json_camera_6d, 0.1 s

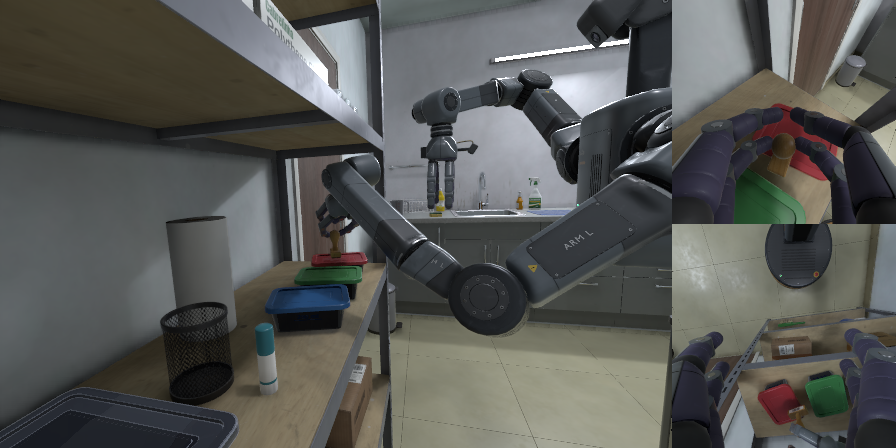R 304 -67 889, 5 99 14, -37 14 -92, 151, tips 22 -87 176, 22 87 176, -22 87 176, -22 -87 176. L -11 10 990, -28 53 80, 91 -10 39, 7, tips 22 16 172, 22 -11 171, -22 -23 175, -22 23 175. Camera 321, -5 -99 -13
{"right": {"position": [0.304, -0.067, 0.889], "rotation": [0.928, 0.006, -0.373, -0.370, 0.143, -0.918], "gripper": 0.151, "thumb": [0.022, -0.087, 0.176], "index": [0.022, 0.087, 0.176], "middle": [-0.022, 0.087, 0.176], "ring": [-0.022, -0.087, 0.176]}, "left": {"position": [-0.011, 0.010, 0.990], "rotation": [-0.292, -0.841, 0.456, 0.914, -0.104, 0.392], "gripper": 0.007, "thumb": [0.022, 0.016, 0.172], "index": [0.022, -0.011, 0.171], "middle": [-0.022, -0.023, 0.175], "ring": [-0.022, 0.023, 0.175]}}

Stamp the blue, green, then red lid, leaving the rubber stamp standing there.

{"right": {"position": [0.304, -0.067, 0.888], "rotation": [0.928, 0.005, -0.373, -0.370, 0.143, -0.918], "gripper": 0.151, "thumb": [0.022, -0.087, 0.176], "index": [0.022, 0.087, 0.176], "middle": [-0.022, 0.087, 0.176], "ring": [-0.022, -0.087, 0.176]}, "left": {"position": [-0.003, 0.007, 1.036], "rotation": [-0.278, -0.846, 0.454, 0.921, -0.101, 0.376], "gripper": 0.007, "thumb": [0.022, 0.016, 0.172], "index": [0.022, -0.010, 0.171], "middle": [-0.022, -0.010, 0.171], "ring": [-0.022, 0.011, 0.171]}}
